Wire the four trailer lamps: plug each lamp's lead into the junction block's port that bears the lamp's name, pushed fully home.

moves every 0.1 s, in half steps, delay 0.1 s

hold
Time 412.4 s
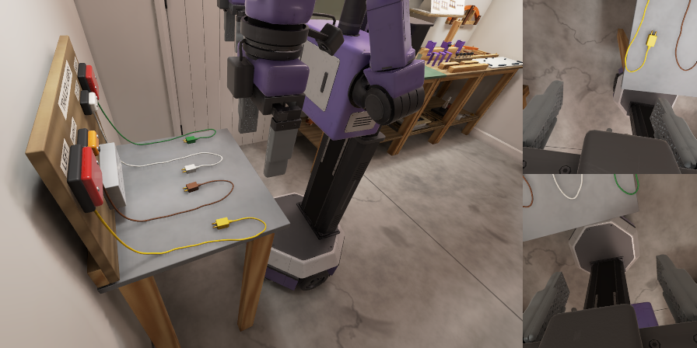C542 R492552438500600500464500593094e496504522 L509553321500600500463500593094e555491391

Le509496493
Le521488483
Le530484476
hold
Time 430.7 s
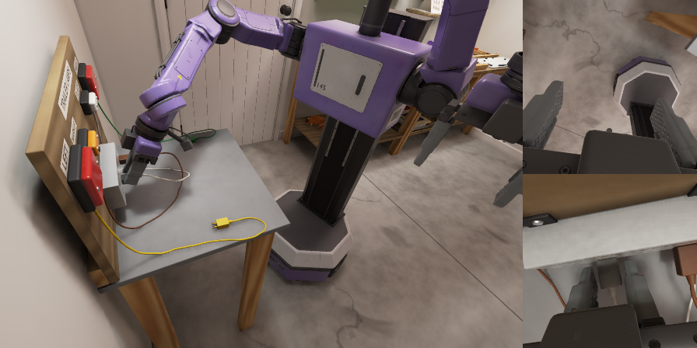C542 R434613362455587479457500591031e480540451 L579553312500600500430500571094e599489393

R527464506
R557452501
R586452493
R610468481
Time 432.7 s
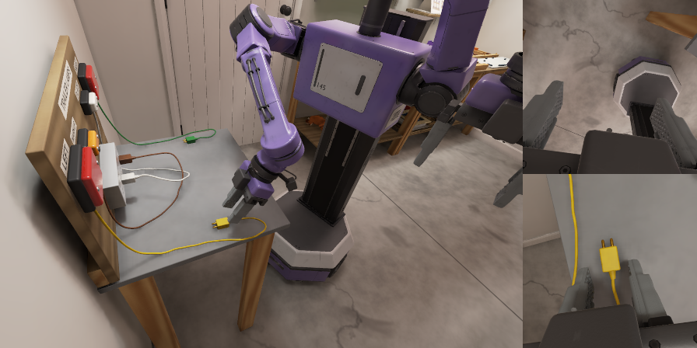C542 R497622346453586482465500594039e503538429 L579553312500600500430500571094e599489393

hold
R494510497500502500500
R486522496
R481532493
R481536493
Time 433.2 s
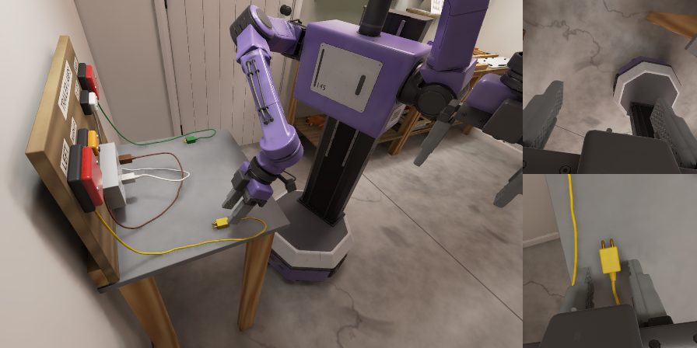C542 R496624345453586483466500594039e503541428 L579553312500600500430500571094e599489393

R483532493
R486524496
hold
R496508499
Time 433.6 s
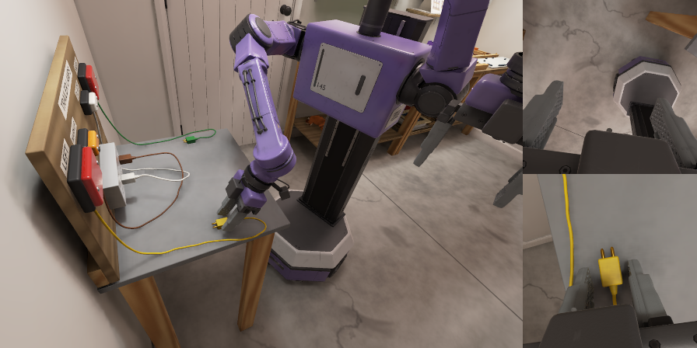C542 R493629345453587483466500594039e503544427 L579553312500600500430500571094e599489393

hold
R498502500500500500461
hold
hold
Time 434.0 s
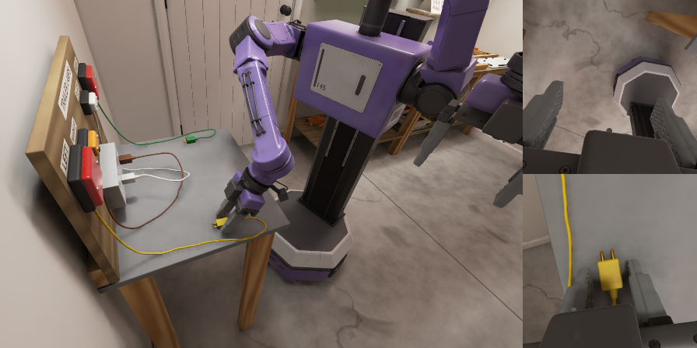C542 R493629344453586483466500594024e503545427 L579553312500600500430500571094e599489393

hold
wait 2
R494476499
R486450496
R477416492
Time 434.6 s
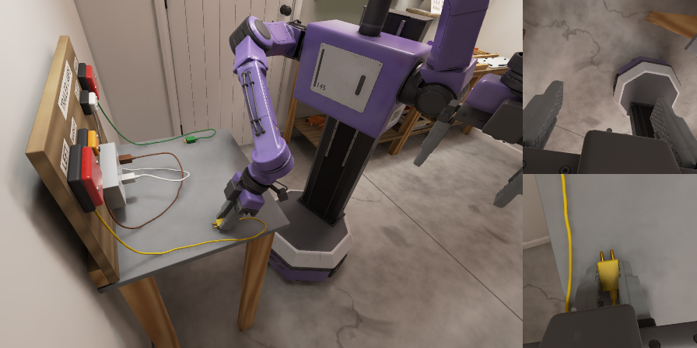C542 R492627344453586483466500594021e502543428 L579553312500600500430500571094e599489393

R467394493500498500500
R450386506
R433396526500496500500
R417424552500494498500
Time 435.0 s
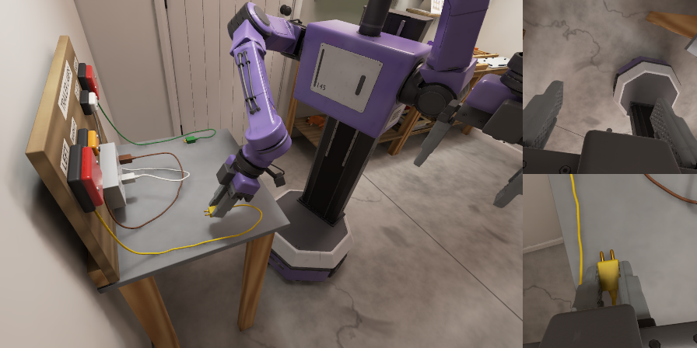C542 R487612344453586482465500594021e499534433 L579553312500600500430500571094e599489393

R404454572500494500500
R395478587500494500500
R395492593500494500500
R396498595500494500500
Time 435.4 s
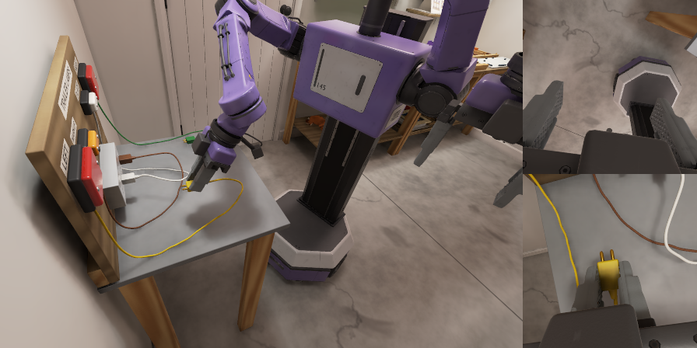C542 R471604355454586480461500592021e488528447 L579553312500600500430500571094e599489393

R396502595502494500500
R393506591
R388512580502496500500
R386526553
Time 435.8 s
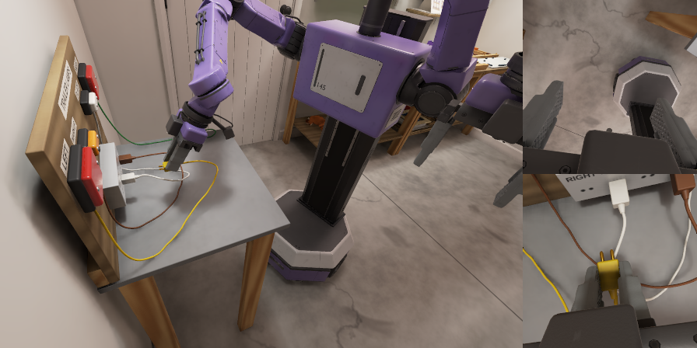C542 R452605372454587479458500591021e479527461 L579553312500600500430500571094e599489393

R389540525500498500500
R405546501
R427540489
R455526487
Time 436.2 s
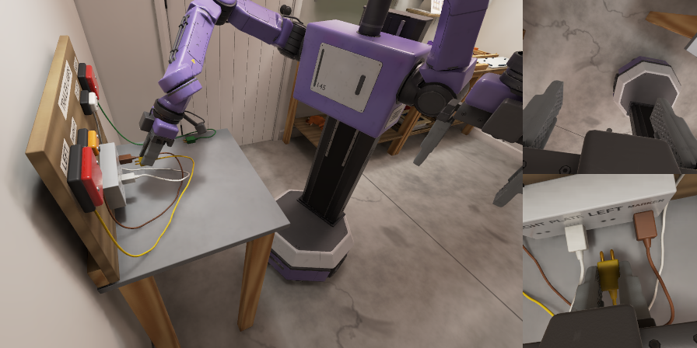C542 R437610374455587479457500590021e476534463 L579553312500600500430500571094e599489393

hold
hold
hold
R500500500
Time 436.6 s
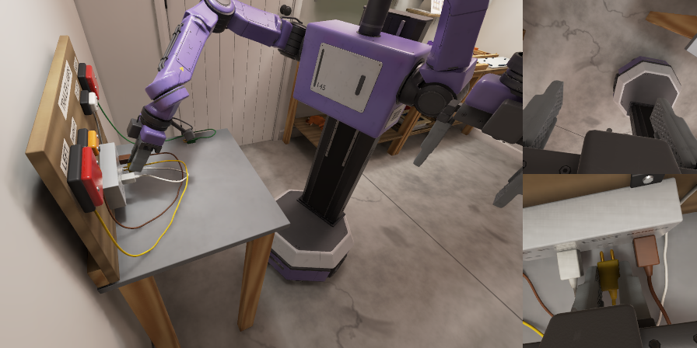C542 R433613373455587479457500590021e476535461 L579553312500600500430500571094e599489393

hold
R498500500
R494500497
R489500494
R485500492
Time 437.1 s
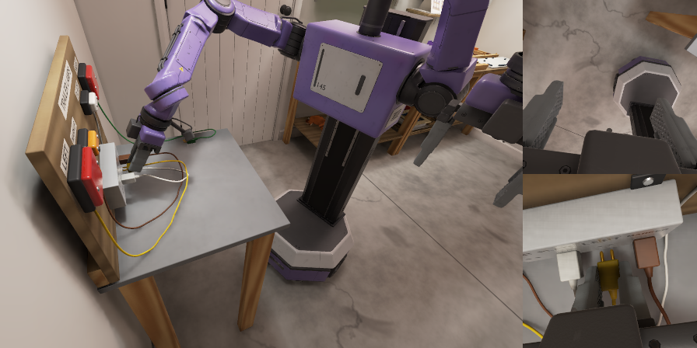C542 R432613373455587479457500590021e476536461 L579553312500600500430500571094e599489393

R481500491
R476498488
R470500487
R466500485
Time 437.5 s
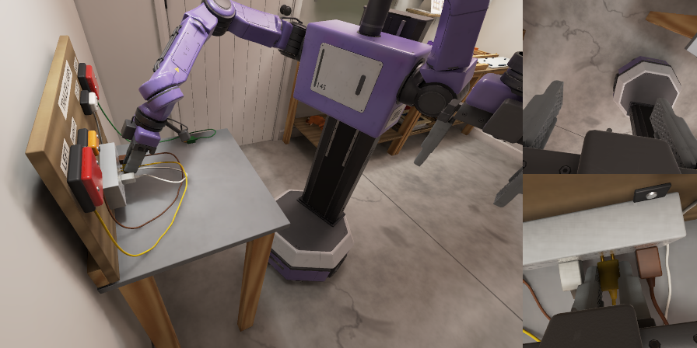C542 R430613372456587479458500591021e476538459 L580553313500600500430500571094e599489393

R466500485
R472500487
R477500490
R486500496
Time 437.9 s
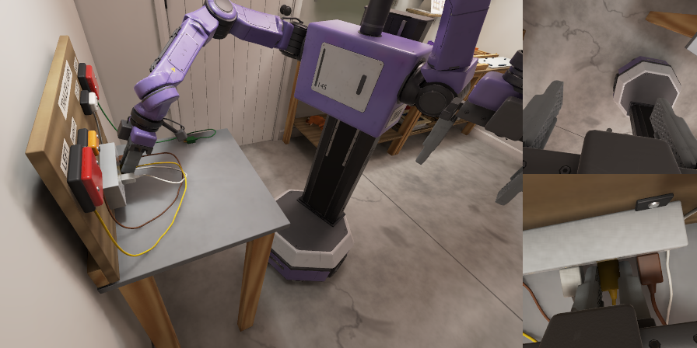C542 R429613371456588480458500591021e476539458 L580553313500600500430500571094e599489393

R494500499
R502500502
R504500503
hold
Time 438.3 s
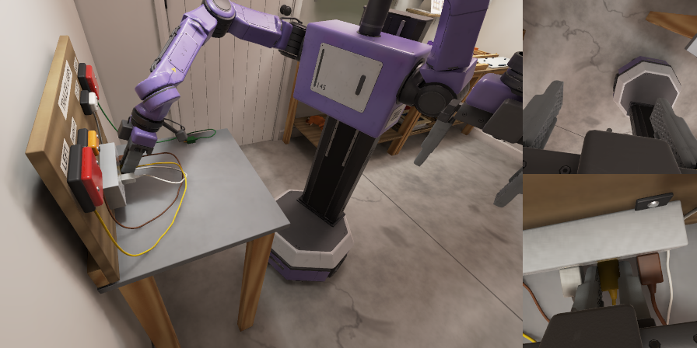C542 R429613371455587479458500591021e476538459 L579553312500600500430500571094e599489393

hold
hold
hold
R504500501500500500510
hold
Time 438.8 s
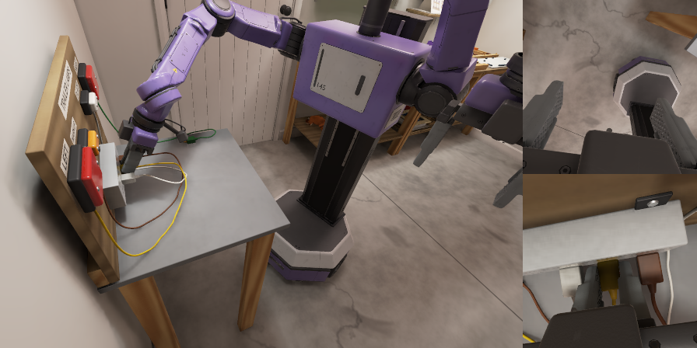C542 R429613371455587479458500591023e476537459 L579553312500600500430500571094e599489393

hold
hold
R505488505
R517470511
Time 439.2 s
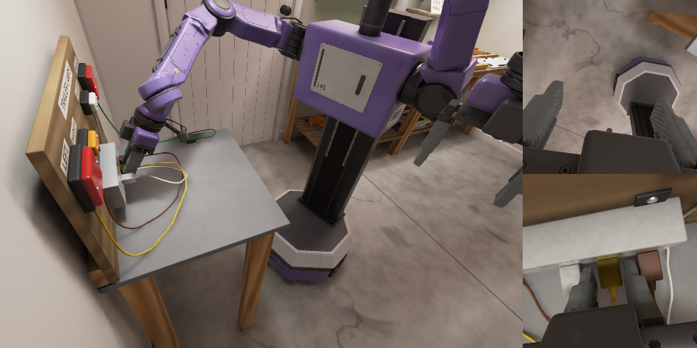C542 R430612372455587479458500591031e476537459 L579553312500600500430500571094e599489393

R532456531
R547450562
R557460592
R559478614500498498500
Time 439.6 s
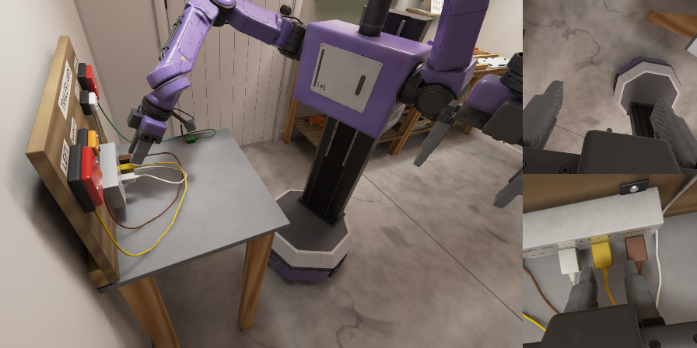C542 R436605379454586478457500590031e475529469 L579553312500600500430500571094e599489393

R559498627500498498508
R556508632
R556514632502498498500e496496629
R556514632
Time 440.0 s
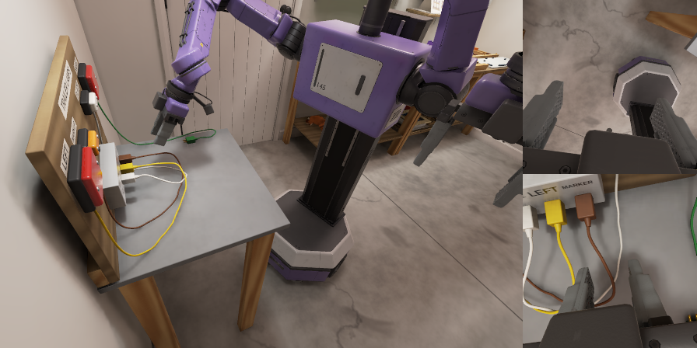C542 R446606402455586478456500590039e474525489 L579553312500600500430500571094e599489393

R556522632502496500500
R555530628
R554548622
R550564609500498498500
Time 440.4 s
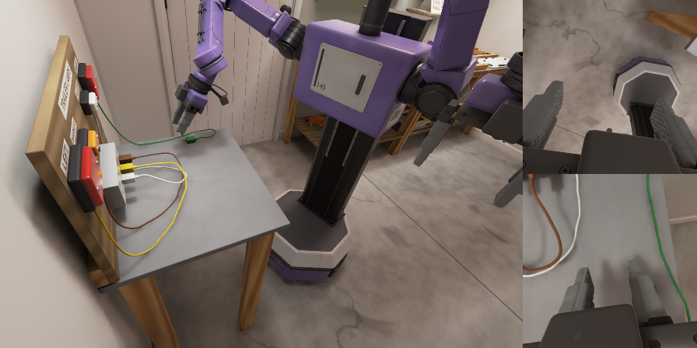C542 R454611423455586477454500589039e475529510 L579553312500600500430500571094e599489393

R545572590
R536566566
R524550542
R515530523
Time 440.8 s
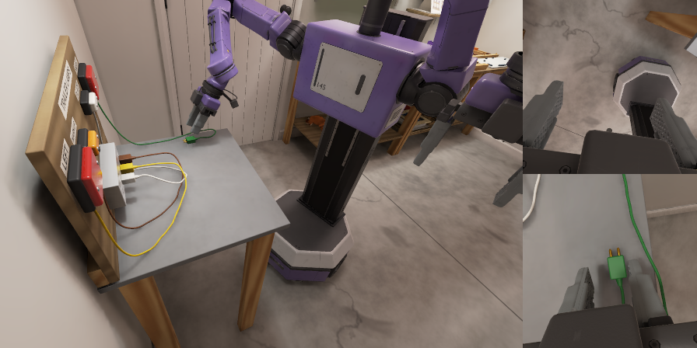C542 R459621433456587477454500589039e477537521 L579553312500600500430500571094e599489393

hold
hold
hold
hold
R492512497
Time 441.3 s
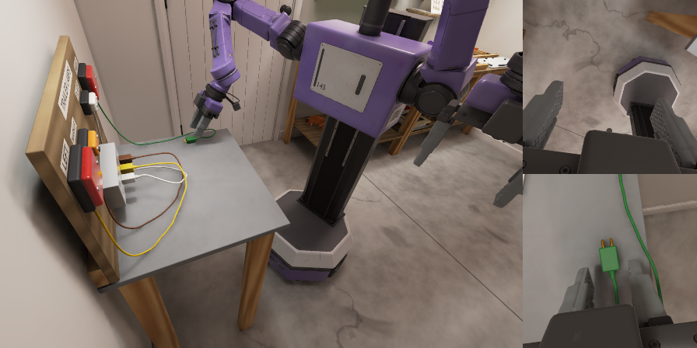C542 R460622434456587477454500589039e477538522 L579553312500600500430500571094e599489393

R487522494
R483532491e487506478
R481536491
R483532491
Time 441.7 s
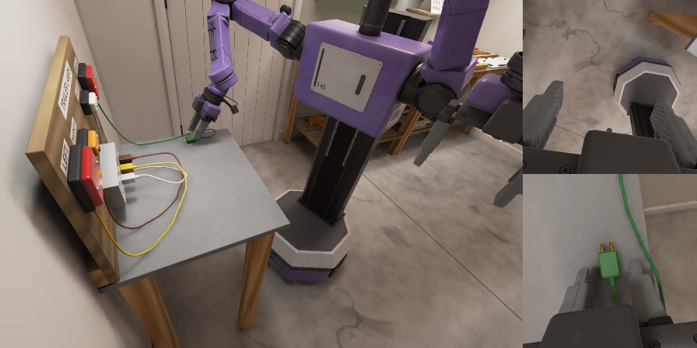C542 R458626433456587477454500589039e476539519 L579553312500600500430500571094e599489393

R487526494
R493516495
hold
hold
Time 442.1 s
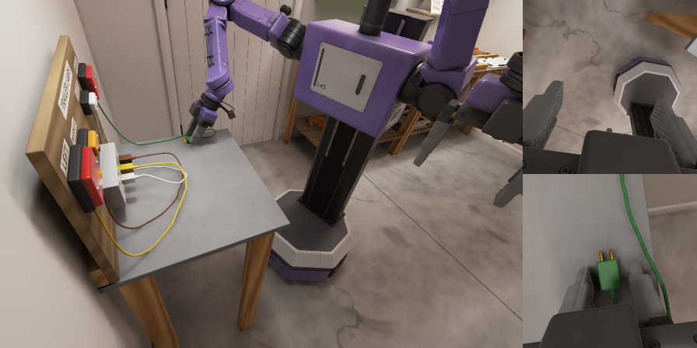C542 R456630432456587477454500589039e474539516 L579553312500600500430500571094e599489393

R500500500500500500461
hold
hold
hold
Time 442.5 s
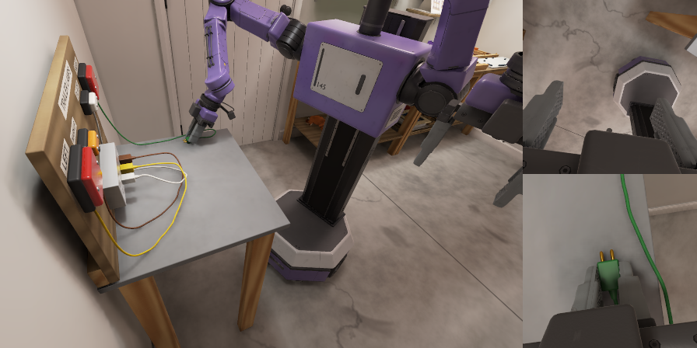C542 R456630432456587477454500589021e474539516 L579553312500600500430500571094e599489393

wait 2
R494476497
R487450492
R478416486
R473394480
R472386459
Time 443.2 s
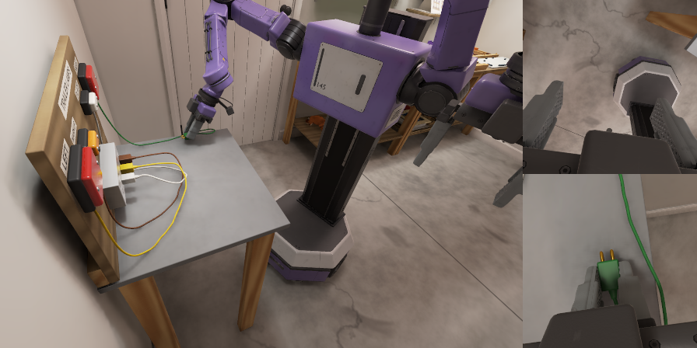C542 R454621431456587477454500589021e476536519 L579553312500600500430500571094e599489393

R476394434500502500500
R487424401
R497454376500502500500e485448374
R507480361
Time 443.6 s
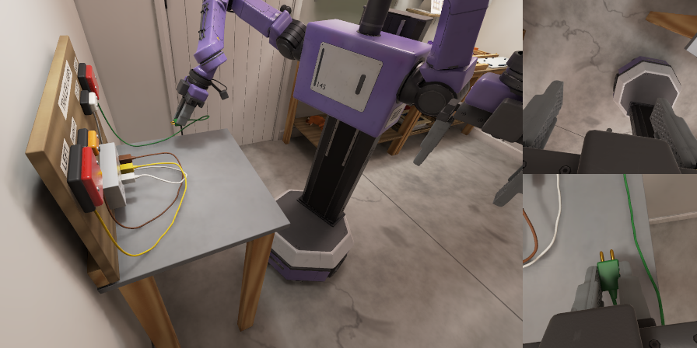C542 R450605420455587478455500589021e476526507 L579553312500600500430500571094e599489393

R511494354498502500500
R513500352
R513500352
R514500354
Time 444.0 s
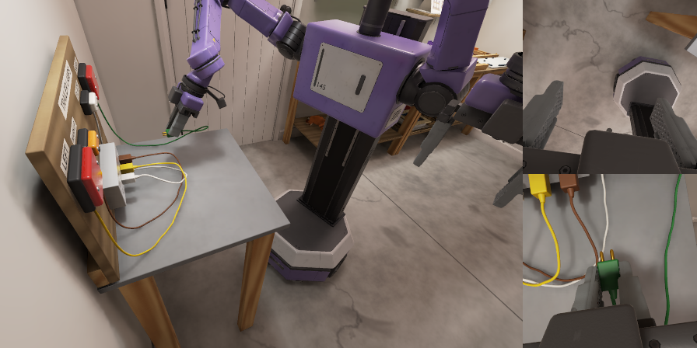C542 R451604397455587479456499590021e475523482 L579553312500600500430500571094e599489393

R512502354498500500500
R506506355498502502500
R493512359
R471528374
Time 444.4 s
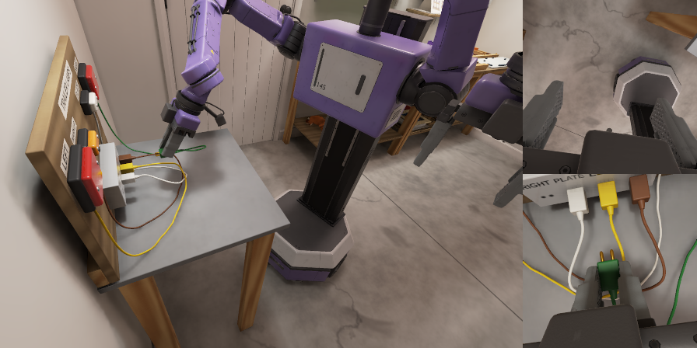C542 R453604373455587479457499590021e479527460 L579553312500600500430500571094e599489393

R448540395
R439546426
R440540454
R457528477
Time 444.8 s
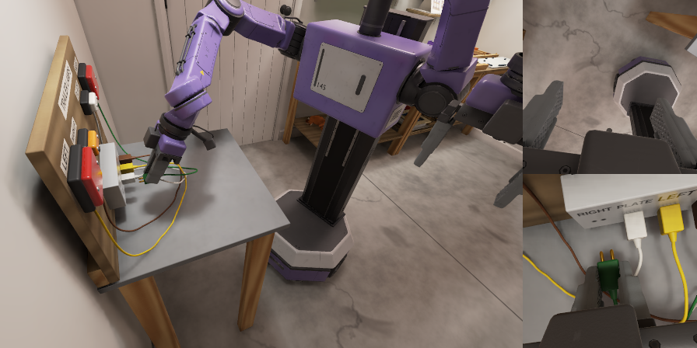C542 R446610357455587479457500590021e483538447 L579553312500600500430500571094e599489393

hold
hold
R494502501500500500500
hold
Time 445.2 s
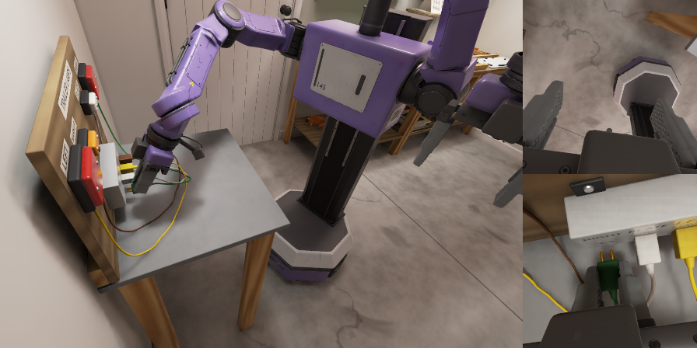C542 R442613355455586478457500590021e484541445 L579553312500600500430500571094e599489393

R498500502
hold
R498498500
R492498497
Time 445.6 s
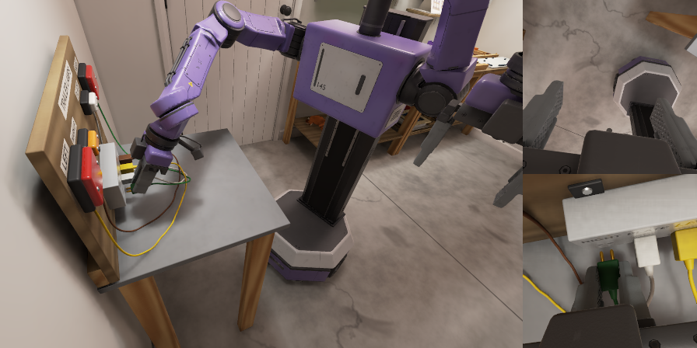C542 R442613355455587479457500590021e484541445 L579553312500600500430500571094e599489393

R488500496
R483500493
R479500491
R476500488
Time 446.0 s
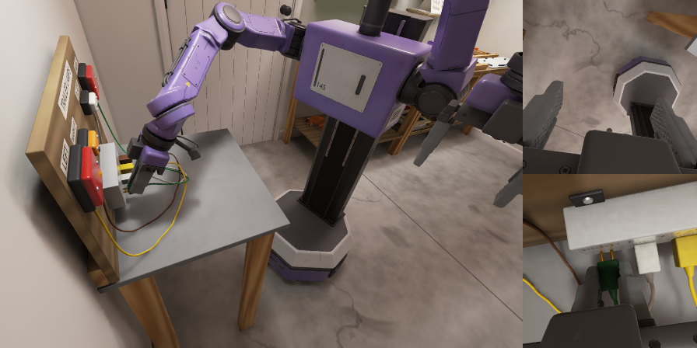C542 R439613354455587479457500590021e484542444 L579553312500600500430500571094e599489393

R470500485
R464500484
R464502484
R468502487
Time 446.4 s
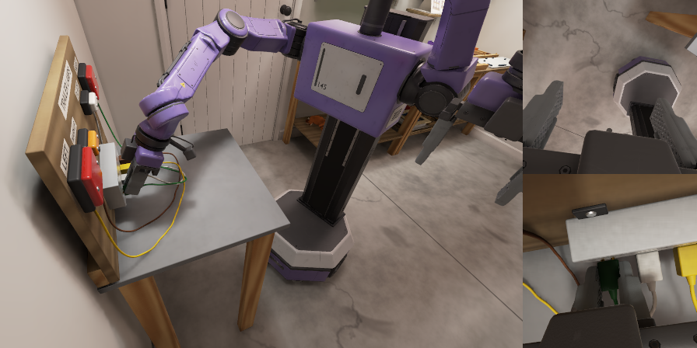C542 R438613353457588480458500591021e486546441 L580553313500600500430500571094e599489393

R477502490
R486502496
R494502499
R500502502
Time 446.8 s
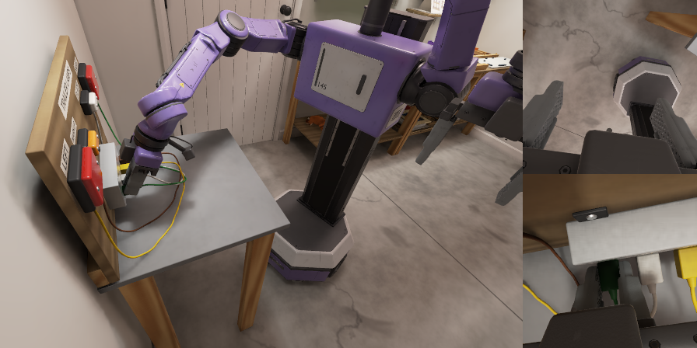C542 R438613353456588480457500591021e486545442 L580553313500600500430500571094e599489393

R504500503
R504500503
hold
hold
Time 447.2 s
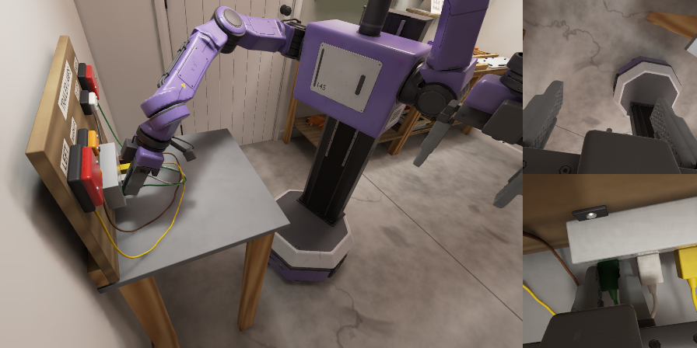C542 R438613353455587479457500590021e485543443 L579553312500600500430500571094e599489393

hold
R504500503500500500510
hold
hold
hold
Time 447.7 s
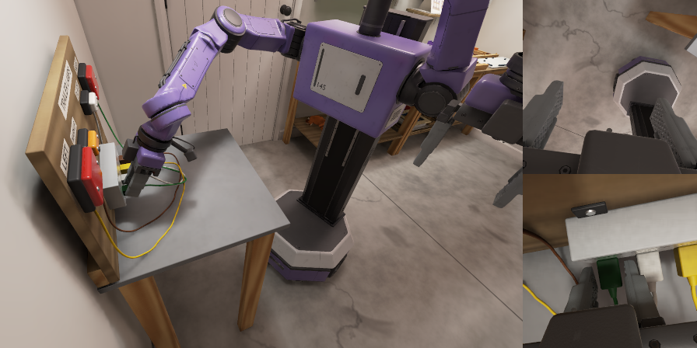C542 R438613353455586478457500590031e485543443 L579553312500600500430500571094e599489393

R502496500
R511480506
R526458512
R553438526
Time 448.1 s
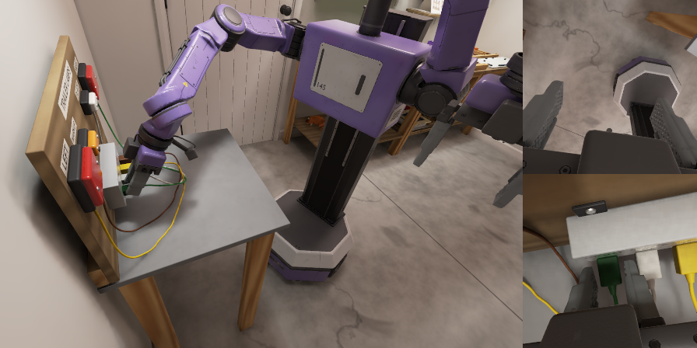C542 R440610354455587479457500590031e484541445 L579553312500600500430500571094e599489393

R577426536500500500519
R596428545
R604434548
R594450545
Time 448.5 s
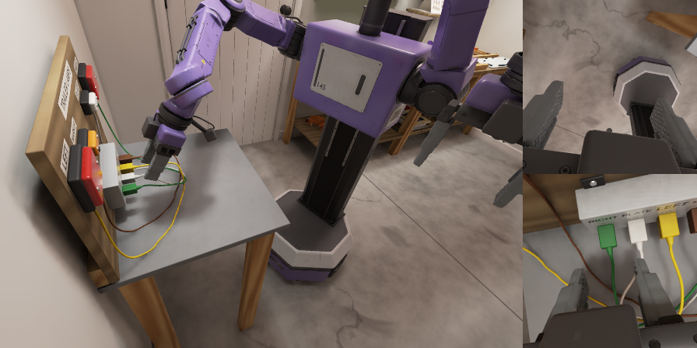C542 R453599360454586478457500590050e483528453 L579553312500600500430500571094e599489393

R575462538
R547478523
hold
hold
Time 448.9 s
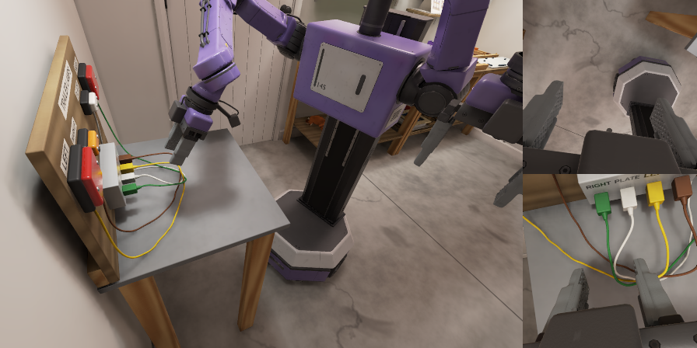C542 R463594365454586478457500590050e484522457 L579553312500600500430500571094e599489393

hold
hold
R502500500
hold
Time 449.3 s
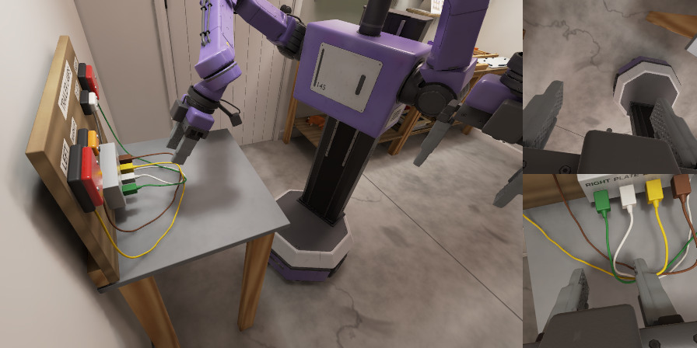C542 R463594365455587478457500590050e484521457 L579553312500600500430500571094e599489393

hold
hold
hold
hold
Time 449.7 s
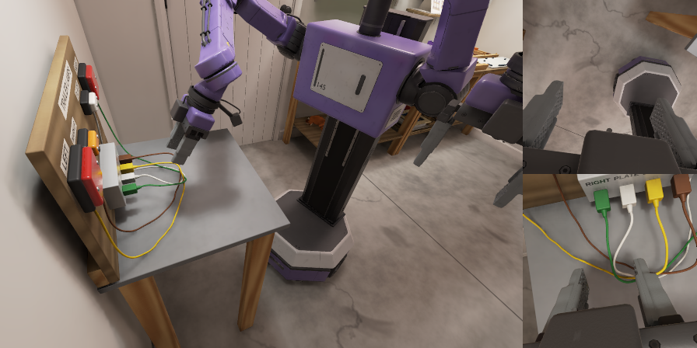C542 R463594365455587479457500590050e484521457 L579553312500600500430500571094e599489393

done
